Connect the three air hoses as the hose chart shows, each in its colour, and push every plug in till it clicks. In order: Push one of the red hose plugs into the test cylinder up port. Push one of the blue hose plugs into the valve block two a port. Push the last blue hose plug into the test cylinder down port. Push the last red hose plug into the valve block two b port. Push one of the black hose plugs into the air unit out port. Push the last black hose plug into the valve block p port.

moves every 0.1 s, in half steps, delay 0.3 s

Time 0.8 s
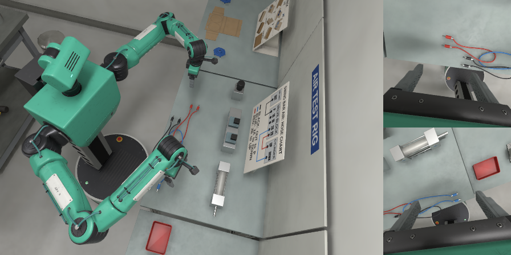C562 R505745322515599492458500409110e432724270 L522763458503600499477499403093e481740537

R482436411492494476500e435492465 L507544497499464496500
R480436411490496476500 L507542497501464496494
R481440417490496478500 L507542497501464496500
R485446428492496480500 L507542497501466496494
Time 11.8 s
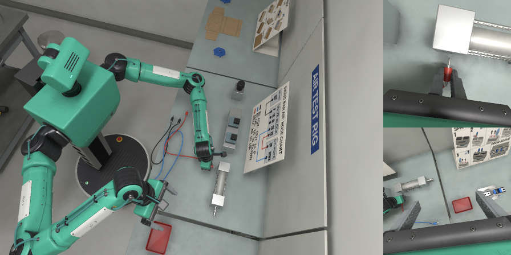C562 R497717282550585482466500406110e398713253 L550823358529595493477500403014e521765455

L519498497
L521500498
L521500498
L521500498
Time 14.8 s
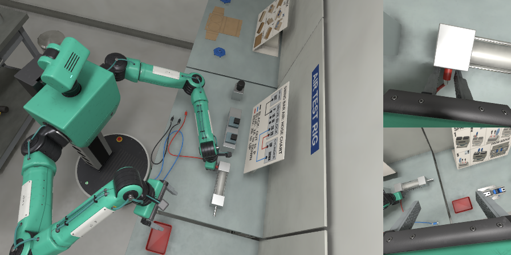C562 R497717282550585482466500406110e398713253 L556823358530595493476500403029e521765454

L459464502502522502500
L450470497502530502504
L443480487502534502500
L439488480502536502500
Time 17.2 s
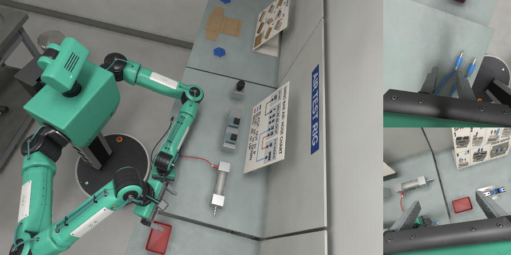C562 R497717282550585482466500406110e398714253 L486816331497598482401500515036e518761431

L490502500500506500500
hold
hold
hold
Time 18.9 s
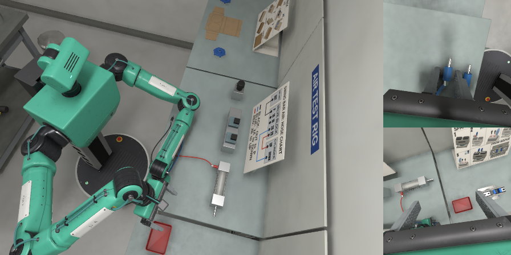C562 R497717282550585482466500406110e398714253 L480832329495598483404500527028e515770426

hold
hold
hold
hold
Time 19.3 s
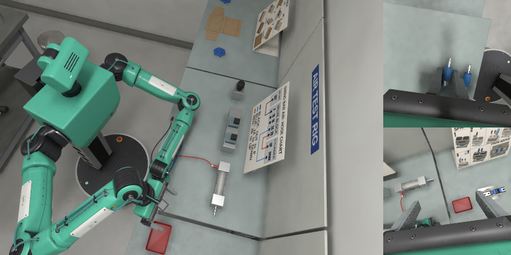C562 R497717282550585482466500406110e398713253 L480832329495598483404500527014e515769426

hold
L500492502
L500482502
L503466507498496500500
L508456512498490500500
L515454519498482500500
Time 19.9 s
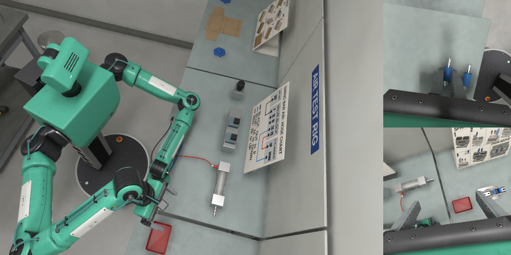C562 R497717282550585482466500406110e398714253 L480831329495598483404500527013e515769426

L518456524498476502500
L523458527498474502500
L522464525500474500500
L517472519500480500500
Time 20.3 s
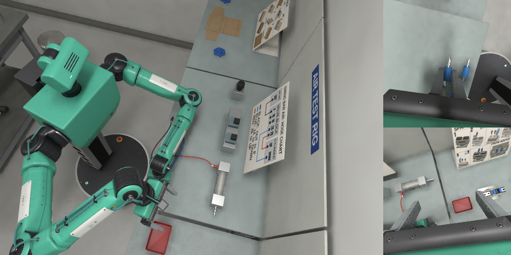C562 R497717282550585482466500406110e398713253 L482822331497598481402501518013e517766428

L510482514500488500500
L505490507e503490505
L501496504500498500500
L500498502
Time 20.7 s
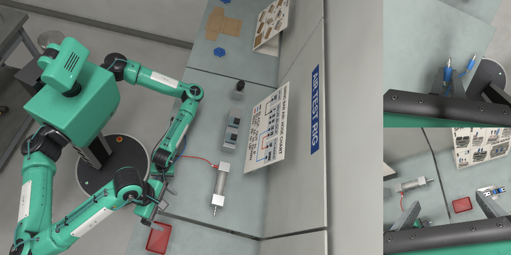C562 R497717282550585482466500406110e398713253 L487816336500598480400500501013e519763434

hold
L499498504
L504498511498496500500
L515498519498492500500
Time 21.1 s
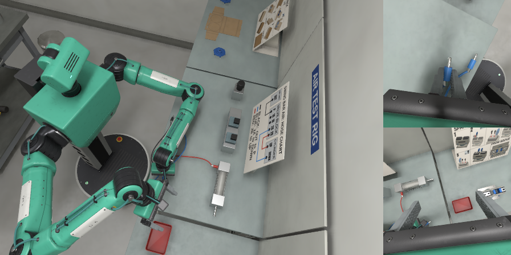C562 R497717282550585482466500406110e398713253 L487815336500598480400500500013e519762435

L528498534500484500500
L542498549500476500500
L552498561498470500500
L558498568498466498500
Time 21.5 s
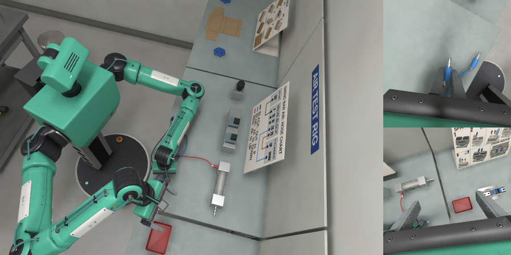C562 R497717282550585482466500406110e398713253 L489815339501598479400500495013e520762437

L562498571498466498500e504494576
L564498571498466500500e501492580
L562498571498464500500e498494577
L562498571498464498500e494496574
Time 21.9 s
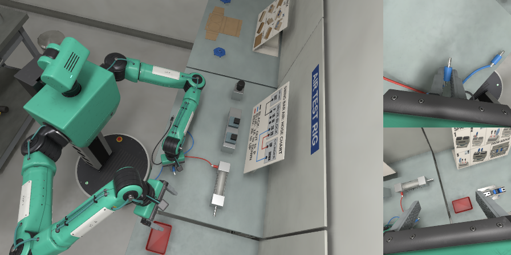C562 R497717282550585482466500406110e398713253 L501815351506598479404500473013e521762451

L562498571498464498500e491496570
L562498571498464498500e489492567
L562500571498466498500
L562498571500466498500
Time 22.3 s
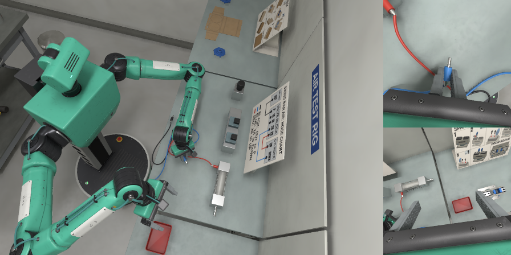C562 R497717282550585482466500406110e398714253 L515815366512597480414500449013e521761468

L562498571500464498500
L562498571498464498500
L561498573498466498500
L562498571498466498500
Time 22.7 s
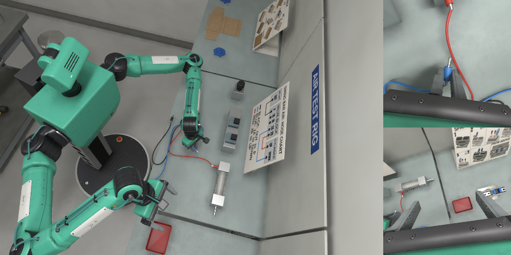C562 R497717282550585482466500406110e398714253 L527815380518597482428500430013e518759483

L560502569500464498500e484492540
L557506562500466498500e488492528
L552512549500468498500e493498517
L547522533500472498500
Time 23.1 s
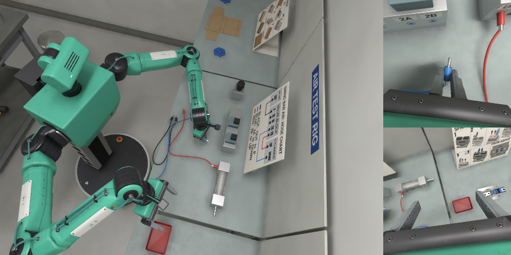C562 R497717283550585482466500406110e398714253 L543815397523596487452500412013e514758495

L537528517500480498500
L528528503500488498500
L519516497500494498500
L509508498
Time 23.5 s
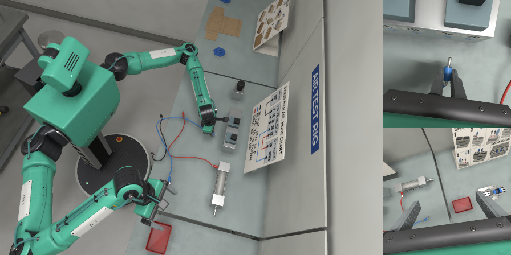C562 R497717283550585482466500406110e398713253 L554819406527596493473500404013e512758499

hold
hold
L498498500
hold
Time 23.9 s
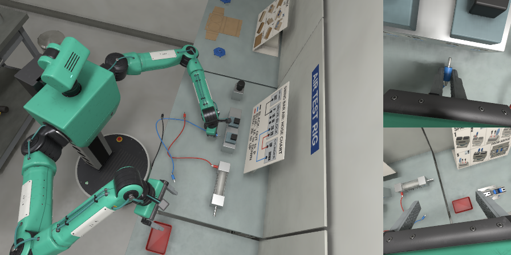C562 R497717283550585482466500406110e398713253 L558822406527596494477501403013e512760497

hold
hold
hold
L496496499
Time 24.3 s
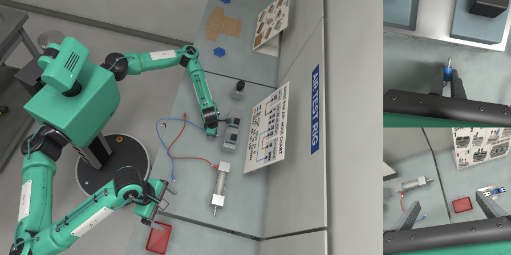C562 R497717283550585482466500406110e398713253 L558823406528596494476501403013e512760497

hold
L498498500
hold
hold
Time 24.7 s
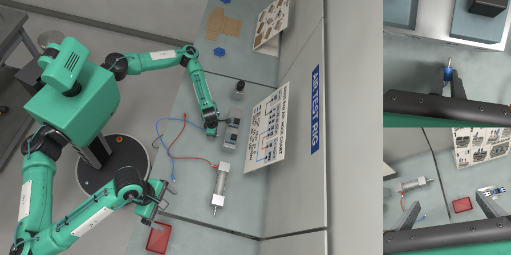C562 R497717283550585482466500406110e398713253 L558822406528596494476501403013e512760497

L502498500
L506498499
L511498498498498500500
L516498499
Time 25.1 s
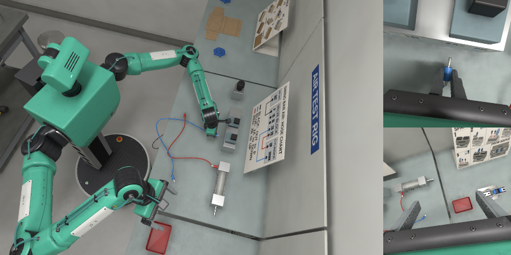C562 R497717283550585482466500406110e398713253 L558823406528596494476501403013e512760497

L520500500
L521498498500500502500
L519498497
L517498495
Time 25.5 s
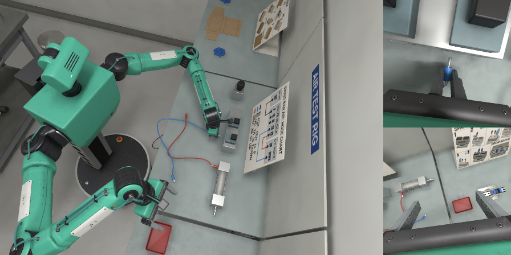C562 R497717283550585482466500406110e398713253 L561823405527596493477500403013e513760496

L515498495500500498500
L517498495
L519498496
L519498497
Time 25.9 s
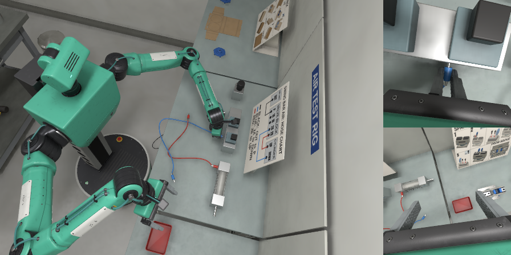C562 R497717283550585482466500406110e398713253 L565823404526596493477499403013e513760494

L519498497
L515498497
hold
hold
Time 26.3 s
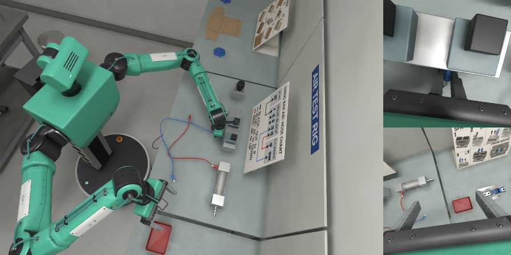C562 R497717283550585482466500406110e398714253 L567823404526596494477500403013e514761492

hold
L506498499
L500498500
L496498501
L494498501
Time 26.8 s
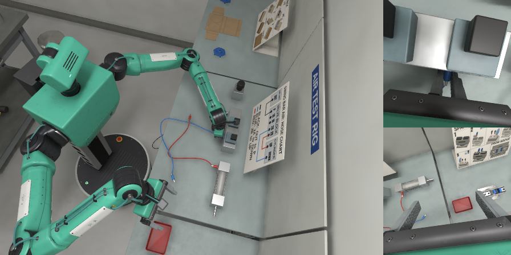C562 R497717283550585482466500406110e398714253 L567823404526596494477500403013e514761492

L494498501
hold
hold
hold
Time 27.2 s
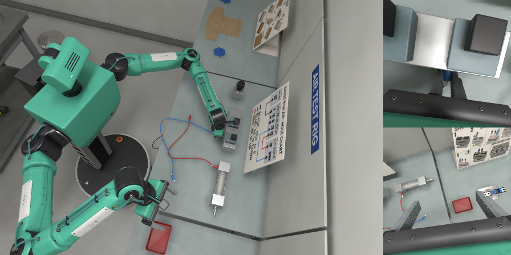C562 R497717282550585482466500406110e398714253 L568823404527596493477500403013e514761493

L494498501500500500515
hold
hold
hold
hold
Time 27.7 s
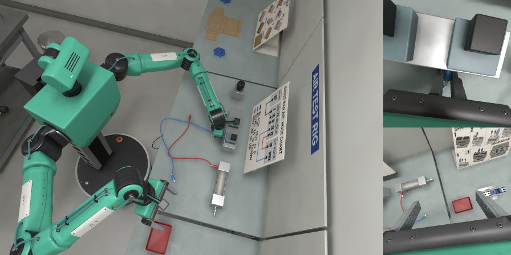C562 R497717283550585482466500406110e398713253 L567823404527596493477500403017e514761493

hold
L496490501
L489480502e502490500
L477468502500504500500e501482506
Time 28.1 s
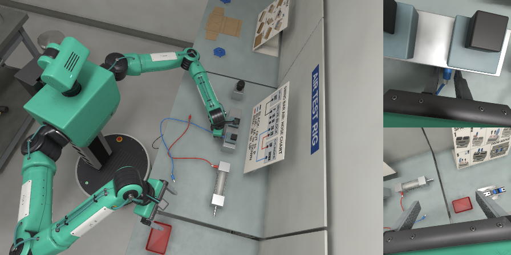C562 R497717283550585482466500406110e398713253 L567823404527596493477500403028e514761493

L464462499500510500504
L448462484500518500500
L435470469500524500500
L428480450500528500500
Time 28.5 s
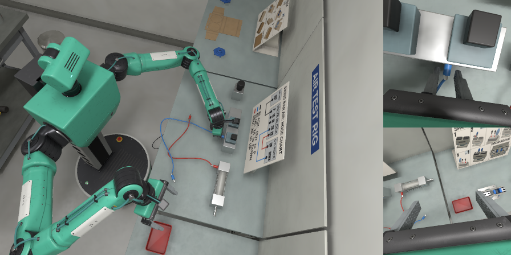C562 R497717283550585482466500406110e398713253 L565819404527596493476500403028e514759494

L425490435500530500500
L425498425500532500500e517508452
L425500423500532500500e519506445
L425498423500530500500e520506441
